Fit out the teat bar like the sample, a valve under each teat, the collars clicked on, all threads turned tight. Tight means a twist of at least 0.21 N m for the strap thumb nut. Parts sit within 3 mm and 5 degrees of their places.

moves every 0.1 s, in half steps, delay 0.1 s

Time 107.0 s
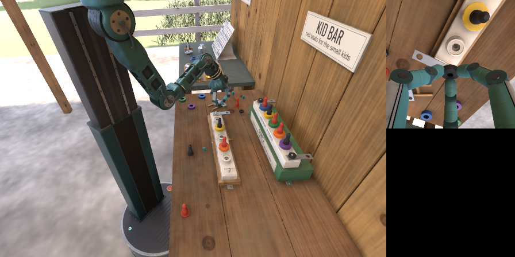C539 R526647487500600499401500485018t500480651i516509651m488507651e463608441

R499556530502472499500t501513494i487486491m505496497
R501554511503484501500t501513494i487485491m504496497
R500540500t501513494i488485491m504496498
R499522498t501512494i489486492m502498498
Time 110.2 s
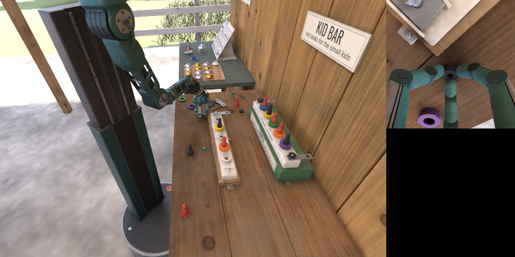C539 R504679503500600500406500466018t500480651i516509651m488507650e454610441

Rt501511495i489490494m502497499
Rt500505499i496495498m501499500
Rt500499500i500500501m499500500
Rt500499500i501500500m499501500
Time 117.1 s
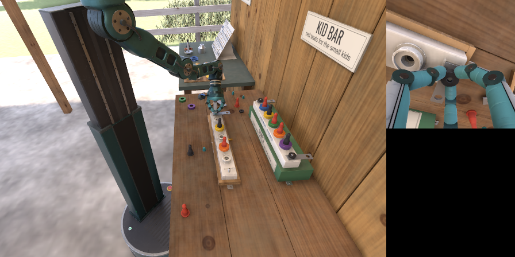C539 R524667493504600503530496595018t500484650i513507651m482510652e485584463

R503498501510610502500t499533476i459479460m545473454
R505498502507612505500t499533477i458479460m545473454
R505498502504612509500t499533477i458479460m545473454
R505498502503610510500t499533477i458479460m545473454
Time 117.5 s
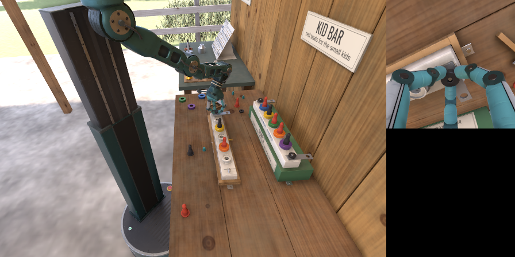C539 R524667493505600503591494542018t500484650i513508651m482510652e491582459

R507500501500612509500t499533477i458480460m545473454
R506500499501612506500t499533476i458480460m545473454
R506500499502612504500t499533477i459480461
R504500498503612501500t499533477i459480461
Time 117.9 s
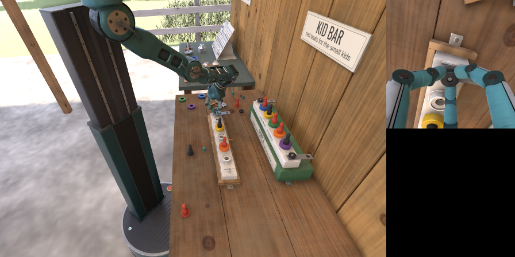C539 R525667493501600499592499461018t500484650i513508651m482510651e488591450

R503500496504612498500t499533477i459480461m545473453
R503500496504610498500t499533477i459480461m545473453
R501500497504610498500t499533476i459480461m545473452
R500500496504612498500t499533476i459480461m545473453
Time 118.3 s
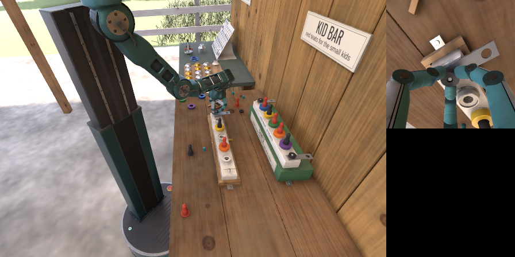C539 R526667493500600499533499406018t500484650i513507651m482510651e475603440

R498500496504610498500t499533477i459480461m545473454
R498500496501600497500t499533477i459481462
R499498498503584496500t499533477i459481462m545473454
R502498499503550496500t499533477i459481462m545473454
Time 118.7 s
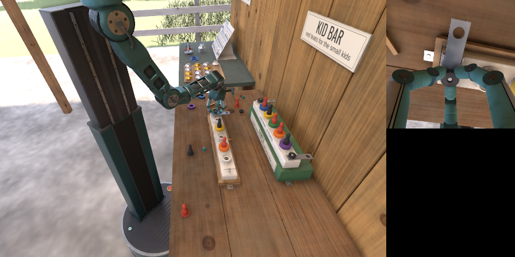C539 R525667492499600499458498409018t500484650i513507651m482510651e465608437

Rt499533477i459481462m545473454
Rt499532477i459481462m545473454
Rt499532477i459481462m545473454
Rt499532477i459481462m545473454
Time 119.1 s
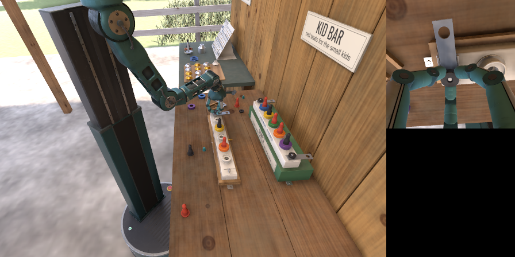C539 R526667492500600500445500416018t500484650i513507651m482510651e464608437

Rt499531479i460482465m543474457
Rt499517491i477490486m526484483
R500498500502504499500t500500499i499500500m501500500
R500498500500502500500t500499500i501500500m499500500
R501498502500496500500t500499500
R499498503500476500500t500499499i501500499m499500499
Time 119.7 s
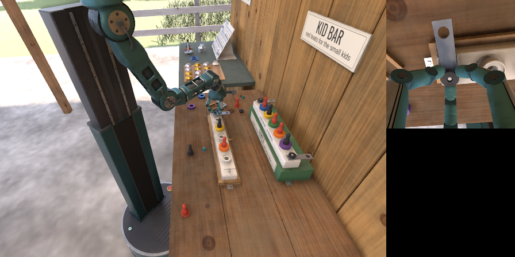C539 R526666492500600500445500416023t500481651i515509652m480512652e464608437

R496496502500446500500t500498499i501501499m499501499
R496496500500420500500t500497499i502501499m498501499
R498498501500400500500t500497500i502501499m498501500
R500498500500390500500m499500500
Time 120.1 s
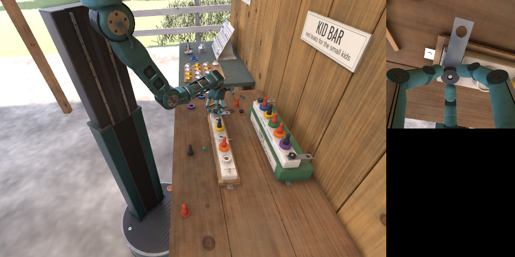C539 R525666492500600499498499400028t500478650i518510651m478513651e470606438

R503498501500388500500t500500501
R503500501501388502500t500502500
R501500502501388502500t500500501i503502501m500500501
R500498500500388500500t500499501
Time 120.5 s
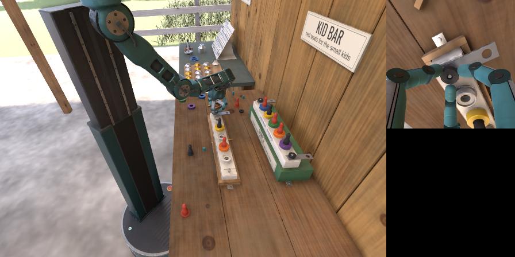C539 R525666493500600500574500433029t500478650i518511651m478513651e484596446

R500498500501388497500
R500498500501388497500t500499500
R497498499502388495500t500499500
R497498499503388492500
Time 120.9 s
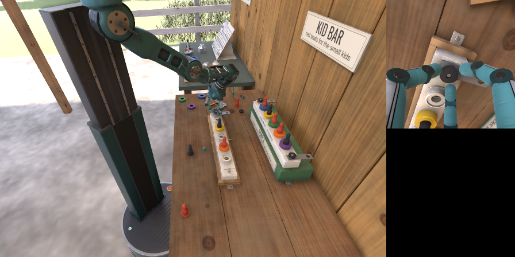C539 R525666493503600502599497512032t500476651i521512651m478513652e492583457

R497500499500388491500i501501500
R498500501496388493500
R498500501494390496500t500499501i502501501m499500500
R499500503493388499500t500498501
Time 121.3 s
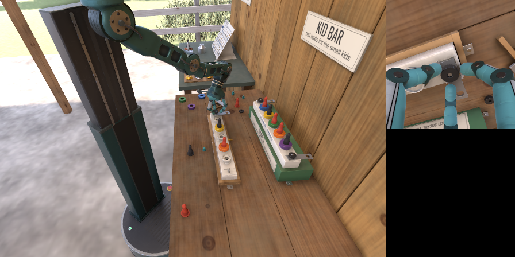C539 R525666493504600504556494582034t500476652i522513652m478513652e488582463

R501502502490388503500
R500500500491388504500
R500500500495388503500t500499500
R499502498498388501500
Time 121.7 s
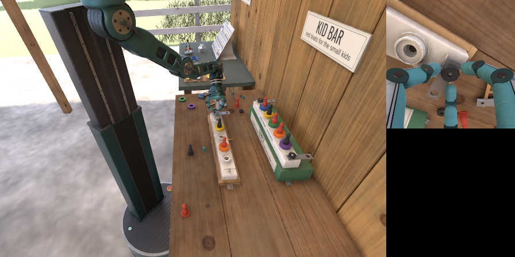C539 R525666493500600501475499597036t500474652i523513652m477513652e479590462

R498500496499388498500
R496500497499388498500
R497502499500390500500
R500502500500388500500
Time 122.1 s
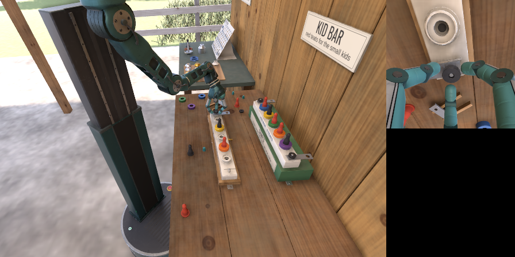C539 R525666493499600500411499545036t500473652i523513652m477513652e467602450

R501502497500388500500
R499502498502394499500
R500500500502406499500
R502498499501432497500
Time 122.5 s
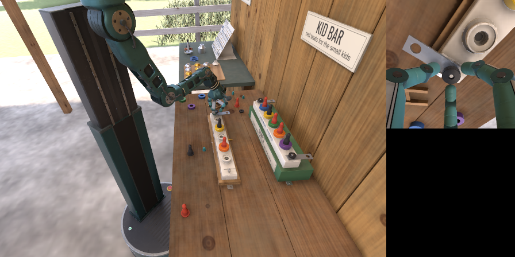C539 R525666493499600500405499468036t500473652i523513652m477513652e462608440

R502500499501468497500
hold
hold
hold
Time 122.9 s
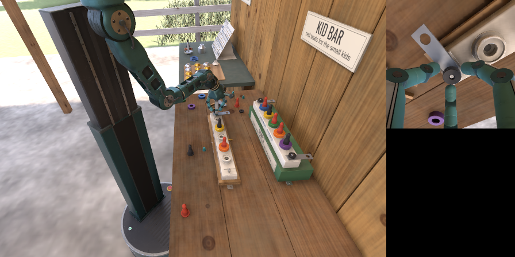C539 R525666493501600500411501455036t500473652i523513652m477513652e462609439

hold
hold
R498500496
hold
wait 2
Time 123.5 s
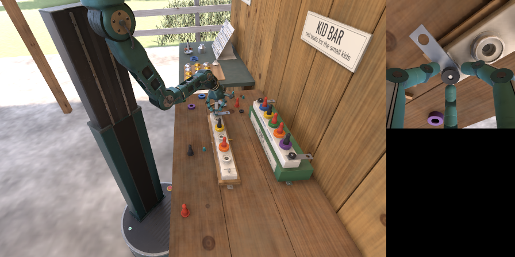C539 R525666492501600500411501455036t500473652i523513652m477513652e461609438

R500500500498498501500t500505500i496498500m504498500
hold
Ri496498500m504498500
R500500500503502501500t500505500i496497500m504498500
Rt500505500i496498500m504498500
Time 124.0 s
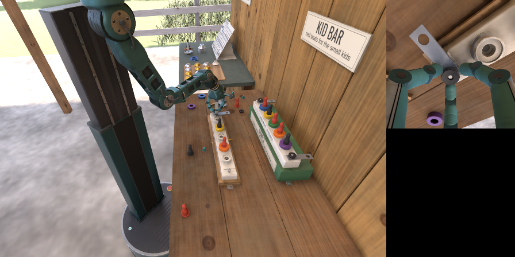C539 R525666492500600500411500454028t500478652i519511652m481511652e462609438

R500500500500498500500i496497500m504498500
Rt500499500i498499500m500500499
R497500499500508500500t500516492i481489489m520489489
R497502499500538500500t500530481i465480471m536479471
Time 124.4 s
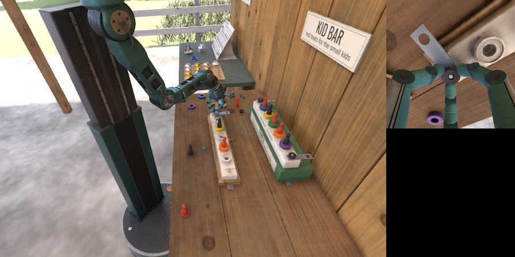C539 R525666493500600500411500455024t500480653i517510653m482511653e462609438

R500502500498570501500t500534478i462478466m539478467
R500500500498594501500t500531480i464479470m536479470
R499498498500606500500t500530481m536479471
R498498501500612500500t500533478i461477465m539477466
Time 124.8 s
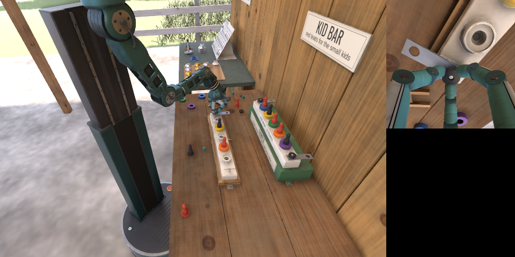C539 R525667493499600500400499510019t500482651i516509652m484509651e465605446

R498498501500612500500t500536475i458476459m542476460
R500498500500612500500t500537472i457475455m543475457
R500498500500612500500
R500498500500612500500t500537473
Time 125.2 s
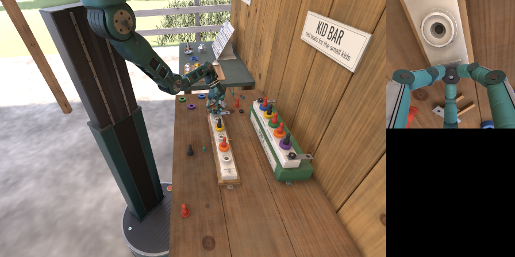C539 R525667492500600501442499581019t500483651i516509652m484509651e474595458

R500498500502612499500
R500498500505612497500
R500496500509612496500
R500496500510612497500
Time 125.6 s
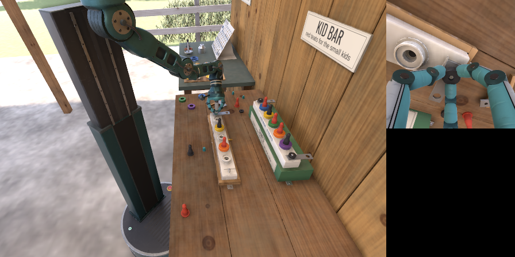C539 R525667492502600503523497597019t500483651i516509652m484509651e485584463

R500496500509612500500
R503496501506614504500
R503498501503612505500
R503498501500612509500
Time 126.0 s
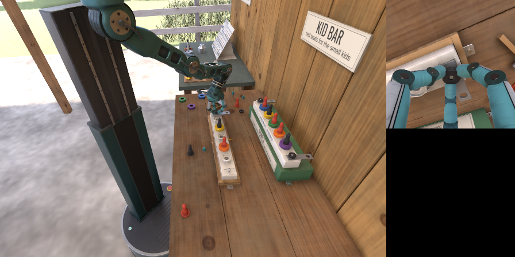C539 R525667492505600504589494546019t500483651i516509652m484509651e491583459

R503498501500612509500
R502498499499612507500
R502498499499612503500
R501498497500612500500
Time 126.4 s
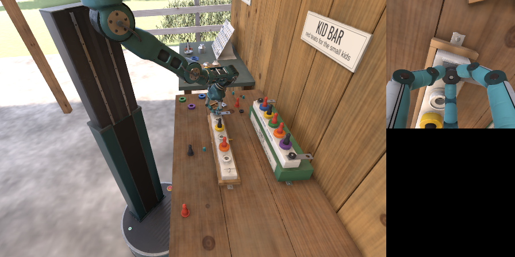C539 R525667493500600500593500464019t500483651i516509652m485509651e487592449

R501498497500614500500
R499498498500614500500
R499498498502612499500
R498498496501612497500
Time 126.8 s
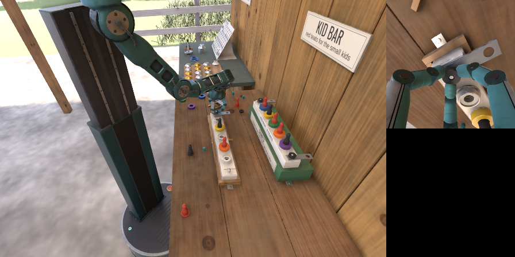C539 R525667493499600499534499406019t500483651i516509652m485509651e474604440

R498498496499610498500
R500498496501600497500
R501498497501584497500
R501498497501550497500
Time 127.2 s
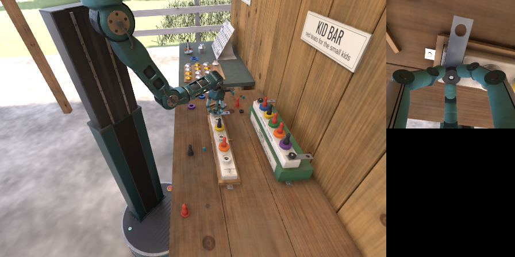C539 R525667493499600500458500409019t500483651i516509652m485509651e465608436

hold
Rt500532479i460476463m539479466
R501496497499500498500t500530481i462478466m537480469
Rt500533478i459476460m540478464
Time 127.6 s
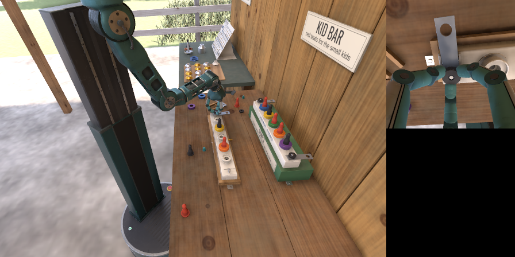C539 R525667493500600501445500416019t500483651i516509652m484509651e464609436

Rt500537474i456474454m543476458
Rt500529482i463478469m535480472
R501498497500502500500t500511495i485491492m514492493
R499496498500504500500t500499500i500500501m500500501
R499496498500500500500t500499500i501500500m499500500
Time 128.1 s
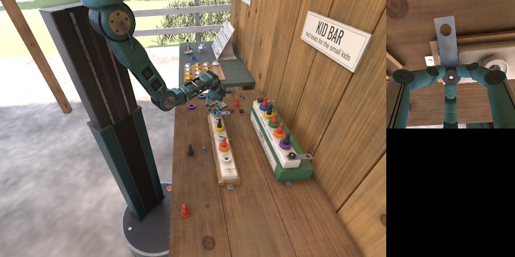C539 R525667493500600500444500417020t500482652i516509652m484509652e464609436

R499498498500488500500t500499499i501501499m499501499
R498498496500462500500t500499499i501501499m499501499
R498498496500432500500t500496499i505503499m496502499
R499500498500408500500t500494500i505503500m495503500
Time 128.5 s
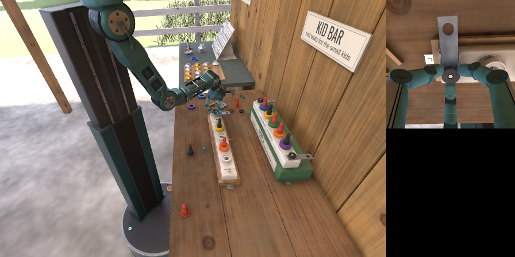C539 R525666492500600500462500408026t500478652i518511652m482511652e466608436

R501500497500394500500t500493501
R502498499500388500500t500497501
R503498501500388500500
R501500502500388500500
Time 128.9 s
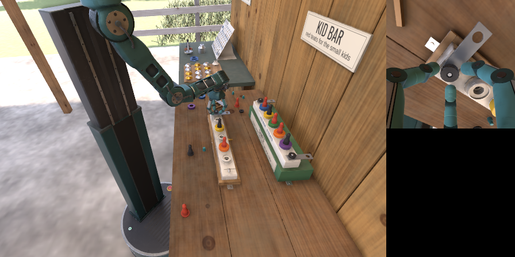C539 R525666492500600500540500408037t500472652i523513652m477513652e478601441

R501500502500388500500
R501498502500388500500
R500498500500388500500
R497498499500388496500
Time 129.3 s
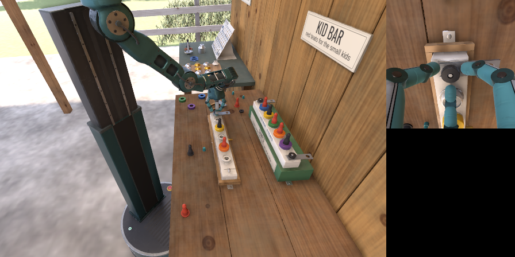C539 R525666492501600500595499470037t500473652i523513652m477513652e490588452

R497498499503388492500
R497500499503388492500
R498500501499388494500
R498500501496388496500
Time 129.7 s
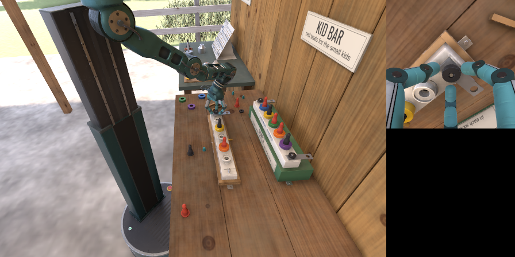C539 R525666492504600504585494552037t500473652i523513652m477513652e490582460

R499500503493388499500
R499500503492388502500
R501500502490388503500
R499502498494388501500
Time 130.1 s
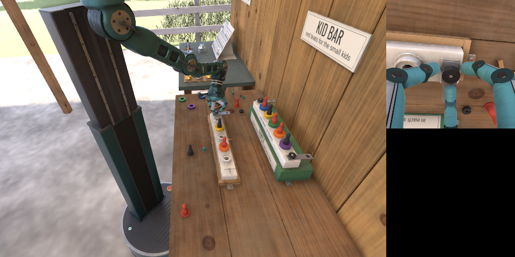C539 R525666492501600502517497598037t500473652i523513652m477513652e483585464

R499500498498388501500
R498500496498388501500
R499500498499388498500
R497502499499388498500
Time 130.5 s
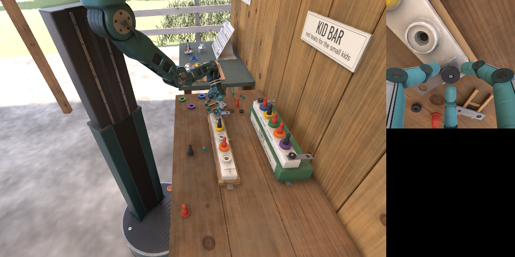C539 R525666492499600500437499577037t500473652i523513652m477513652e471599454

R497502499500390500500
R499502498500390500500
R501500497502390499500
R499500498502400499500
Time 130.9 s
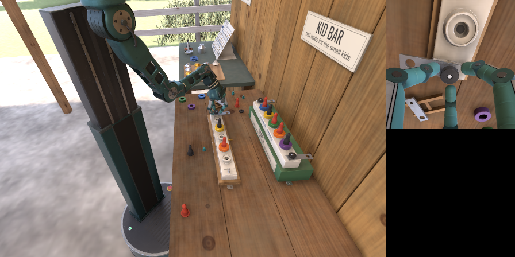C539 R525666492499600500400499504037t500473652i523513652m477513652e463607442

R502500499502416499500
R502500499499450498500
hold
R500502500500498500500
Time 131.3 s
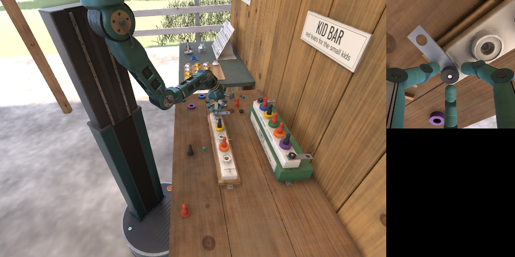C539 R525666492500600500411500455037t500473652i523513652m477513652e461609438

hold
hold
R499500498500498500500t500502500i498499500m501499500
R500500500t500504500i497498500m503498500
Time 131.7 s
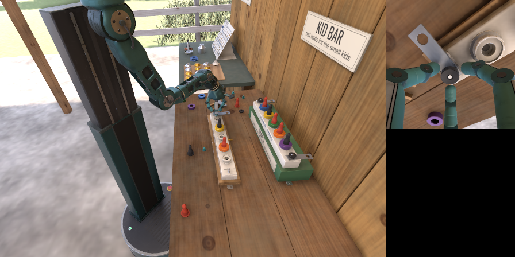C539 R525666492500600500411500455037t500473652i523513652m477513652e461609438

Rt500504500
R500500500501502502500t500504500i496498500m503498500
R500500500t500504500i496498500m503498500
R500500500500498500500t500504500m503498500
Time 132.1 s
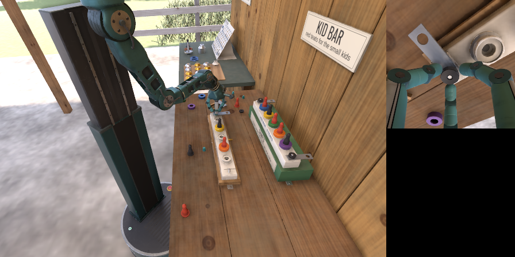C539 R525667492500600500411500455029t500478652i519511652m480512652e462609438

Rt500504500i496498500m503498500
R500500500500508500500t500499500i496498500m503498500
R499500498500538500500t500501500i499500500m501500500
R497500499500570500500t500517492i481489489m519489489
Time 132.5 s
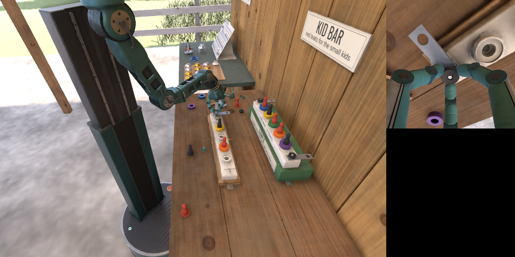C539 R525666492500600500409500460024t500479653i517510653m482511653e462608439

R500500500500594500500t500531481i467481473m535480473
R501502502498608501500t500533479i465480470m536479470
R501500502498612501500t500535476i464479466m538478466
R502498499500612500500t500538473i461477462m540476462
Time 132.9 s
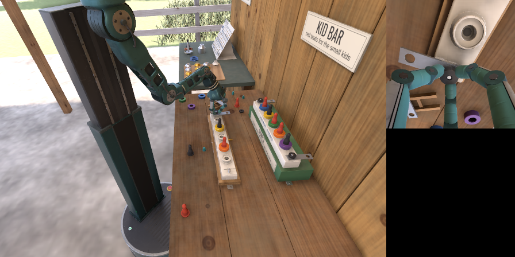C539 R524667492499600500405499531019t500481652i514508651m484509651e466603449

R502498499500612500500t500539471i460477459m541476459
R502498499500612500500
R502498499500614500500
R501498497502614499500
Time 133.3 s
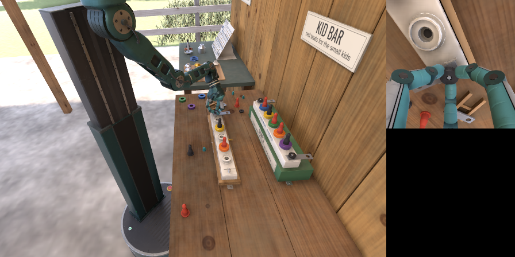C539 R525667493501600501460500592019t500481652i514508650m484509651e477591461

R500496496506612499500
R500496496510612497500
R499496494510614497500
R499496494510614502500
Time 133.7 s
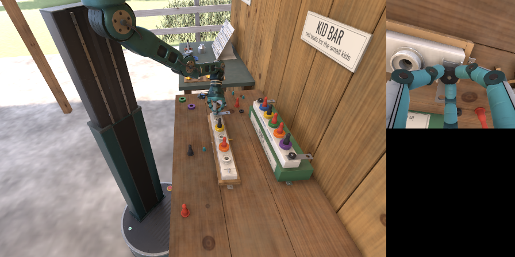C539 R525667493504600503543495590019t500481651i514508650m484509651e487583463

R500498496507614505500
R502500495504612507500
R503500496502614508500
R503500496500614509500t500538472i460476460m541476460
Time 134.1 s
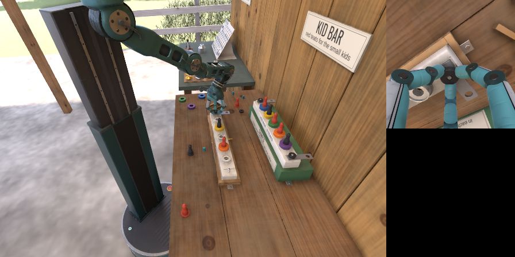C539 R525667493504600502596496528019t500481651i514508651m484509651e492582458

R503500496501614506500
R500500496501614502500
R498498496502614499500
R498498496502614499500i461476460m540476460
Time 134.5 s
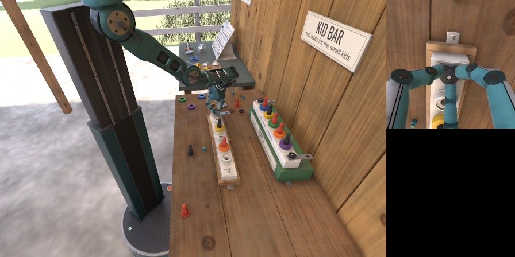C539 R525667492500600499584499446019t500481651i514508650m485509651e485595446

R498498496502614499500i461476461m540476460
R497498499504614498500i461476461m540476460
R497498499503614496500i461476461m540476460
R497498499501612497500i461476461m540475460
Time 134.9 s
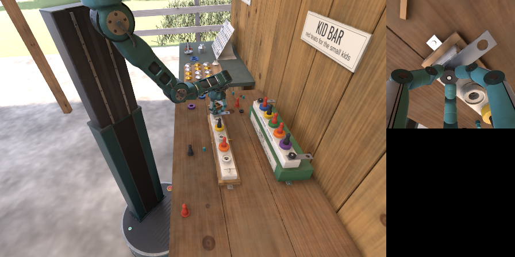C539 R525667492499600499514499401019t500481651i514508650m485509651e471605438

R500498500501602497500i461475461m540475460
R500496500503586496500i461475461m540475460
R501496502503550496500i461475461m540475460
Rt500539471i462475461m540475460
